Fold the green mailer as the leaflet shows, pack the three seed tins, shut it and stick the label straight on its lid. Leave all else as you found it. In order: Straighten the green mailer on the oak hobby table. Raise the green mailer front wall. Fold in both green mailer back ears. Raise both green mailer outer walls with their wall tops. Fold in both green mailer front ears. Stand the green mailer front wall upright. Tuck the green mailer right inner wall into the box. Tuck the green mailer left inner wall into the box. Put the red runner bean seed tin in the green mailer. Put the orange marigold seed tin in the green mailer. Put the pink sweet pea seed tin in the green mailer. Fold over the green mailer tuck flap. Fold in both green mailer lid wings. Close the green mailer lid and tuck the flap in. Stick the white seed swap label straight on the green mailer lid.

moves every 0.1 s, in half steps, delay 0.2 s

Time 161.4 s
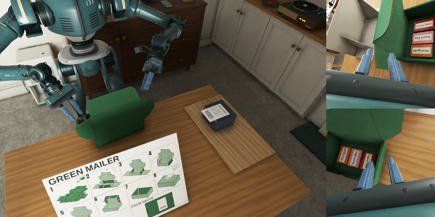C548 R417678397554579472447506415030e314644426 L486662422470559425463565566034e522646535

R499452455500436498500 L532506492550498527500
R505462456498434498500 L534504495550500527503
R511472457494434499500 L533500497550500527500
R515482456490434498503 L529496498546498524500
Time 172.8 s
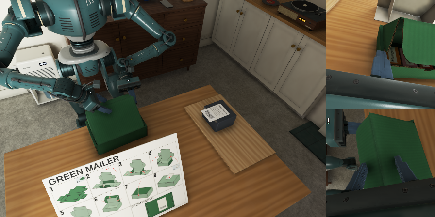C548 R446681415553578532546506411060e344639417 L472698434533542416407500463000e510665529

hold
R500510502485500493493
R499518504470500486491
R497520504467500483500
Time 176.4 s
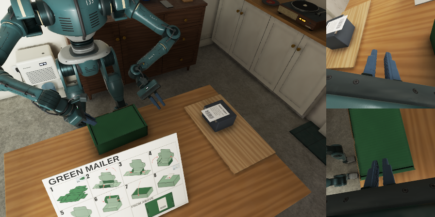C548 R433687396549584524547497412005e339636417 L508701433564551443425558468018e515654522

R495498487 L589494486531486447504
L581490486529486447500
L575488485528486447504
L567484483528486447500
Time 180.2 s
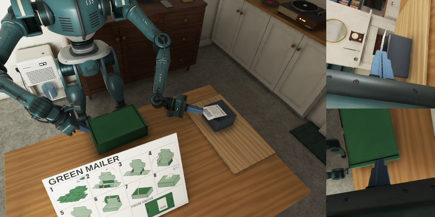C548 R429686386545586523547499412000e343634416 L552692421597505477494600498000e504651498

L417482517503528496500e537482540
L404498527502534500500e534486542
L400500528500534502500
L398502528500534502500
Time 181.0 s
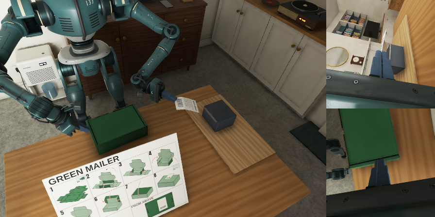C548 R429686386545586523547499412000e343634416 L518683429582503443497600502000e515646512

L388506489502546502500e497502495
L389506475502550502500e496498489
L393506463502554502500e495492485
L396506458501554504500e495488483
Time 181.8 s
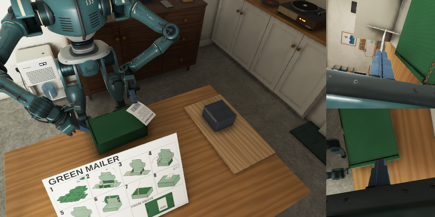C548 R429686386545586523547499412000e343634416 L471685422525507403495600506000e514644509

L404506480502552502500e490488478
L441504490502532500500e495492487
L480500498500512500500e499496496
hold
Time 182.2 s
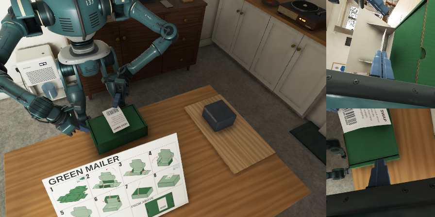C548 R429687386545586523547499412000e343634416 L449686416485508401495599509000e512641503

hold
hold
hold
hold
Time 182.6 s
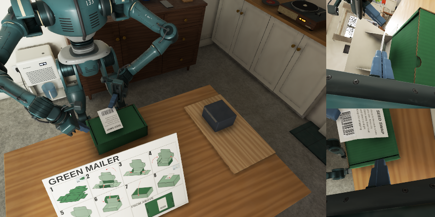C548 R429686386545586523547499412000e343635416 L447686416480508402495599509000e512641503

L502498498
hold
hold
hold
R536504514 L500518502500498500500
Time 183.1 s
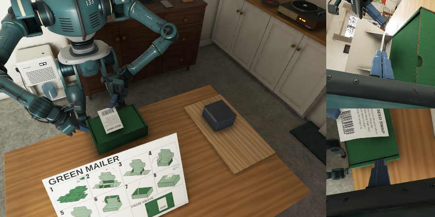C548 R429686386545586523547499412000e343635416 L447686416480508402495599509000e512640503

R573510530 L499534506500496500500
R592512540500498500500 L499538506
R586512536500498500500e570500507 L502534500
R575518532 L500532500
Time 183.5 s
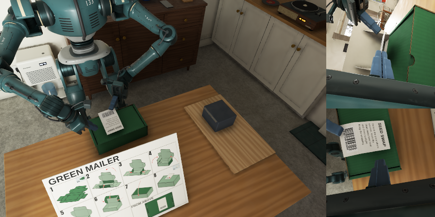C548 R439688390545586524548499412000e348635416 L447690417482508402495599509000e511643503

R560528525 L500532500
R536536516 L500520500
R513536505
R502536500
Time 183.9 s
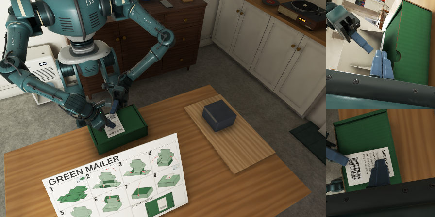C548 R454693397544586524548499413000e362637418 L447697417482508402495599509000e509648503

R500534500
R500520500
hold
hold
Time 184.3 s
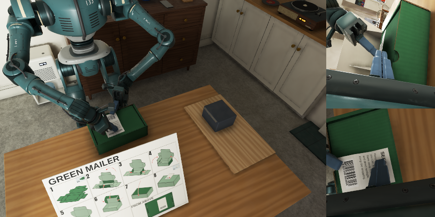C548 R455698397545586524548499412000e365641420 L447697417482508402495599509000e509648503

R500514500 L500500500500500500510
L500500500500500500509
L500500500
hold
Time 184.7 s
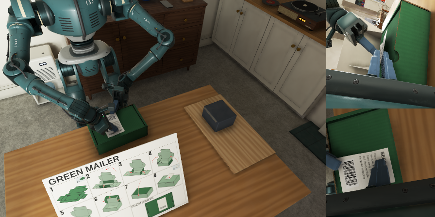C548 R455699397545586524548499412000e365641420 L447697417482508402495599509009e509648503

L502500509e504494501
L507498524e510492510
L510488541500500500510e521488525
L511476555e529484537
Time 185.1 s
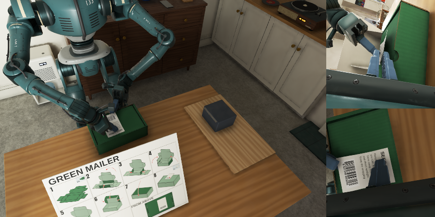C548 R455699397545586524548499412000e365641420 L447697418482508402495599509008e509648503

R498502502 L513462564500500500522e535476546
R496482507 L514448568e537472557
R487474522 L509452555e530480553
R475482544 L503474527e514492530
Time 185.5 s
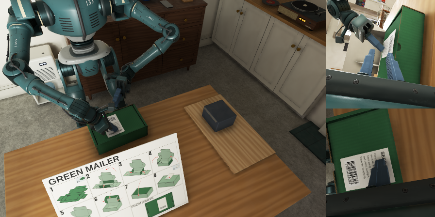C548 R455698397545586524548499412000e365641420 L450690431482508402495599509030e515644510

R473508543
R484528525
R496528509
hold
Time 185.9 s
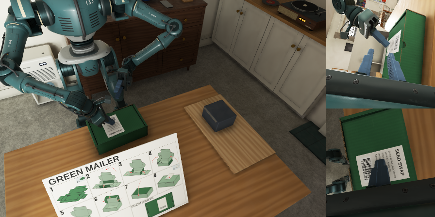C548 R451697405545586523548499412000e356640418 L450685436482508402496599509030e519641517

R500506500
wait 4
L502502500
hold
hold
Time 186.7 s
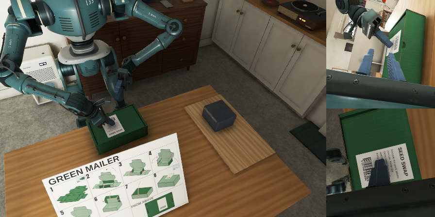C548 R450699405545586524548499412000e356641418 L450685436482508402495599509030e519642517

hold
R499490504 L523490509
R493476513e489482494 L543482521e525482558
R483478533e471482492 L552476527e525482575
R474498548 L548478526
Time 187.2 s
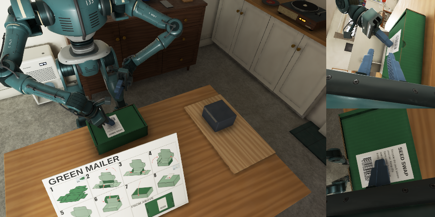C548 R450698406545586524548499412000e355641418 L452685437482508402495599509030e520641519

R478520536 L530486514
R491530514 L509496504
R499522504502498500500
hold
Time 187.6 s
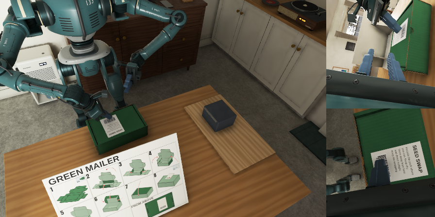C548 R446697413545586523548499412000e349640417 L462680442482508402495599509030e524637533

R500508500
hold
R498502500500500502510 L500498500500500500510
R494470499500500502506 L500490500
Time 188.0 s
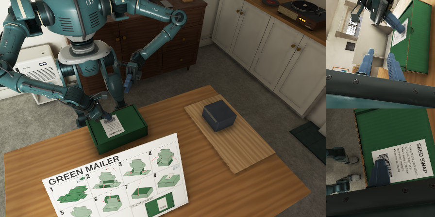C548 R446699413545586524549499413000e349641417 L462680442482508402495599509030e524637533

R483438494500500500513 L500482498500500500515
R459438489 L500478500
R436464485500500500520e439476498 L500476500500500500511
R426480481 L500476500
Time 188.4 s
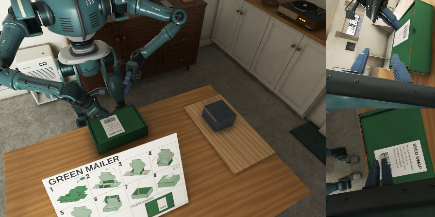C548 R443691413545586524549499413011e346638417 L462678442482508402495599509050e524636533

R424484480500500500515 L500478500
R424484482 L500486500
R424484482502500500515
R424484480
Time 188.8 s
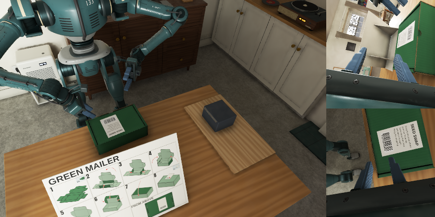C548 R427686409545586524548499412038e332634417 L462673442482508402495599509060e525633535

R430486481
R457492489
R484498497
Re498492500
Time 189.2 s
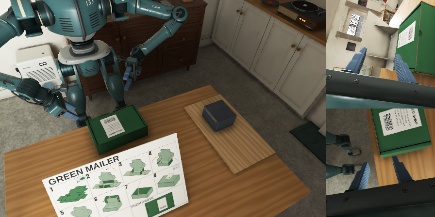C548 R412683405545586524548500412050e319633421 L462673442482508402495599509060e525633535

hold
hold
hold
hold
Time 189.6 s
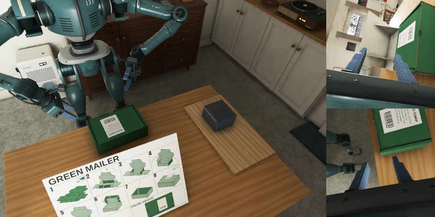C548 R411683405545586524548500412050e317631421 L462673442482508402495599509060e525633535

hold
hold
hold
hold
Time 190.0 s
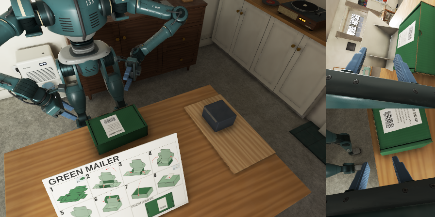C548 R411683405544586524548500412050e317631421 L462673442482508402495599509060e525633535

hold
hold
hold
hold
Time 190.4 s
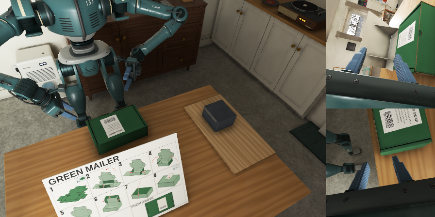C548 R411683405544586524548500412050e317631421 L462673442482508402495599509060e525633535

done
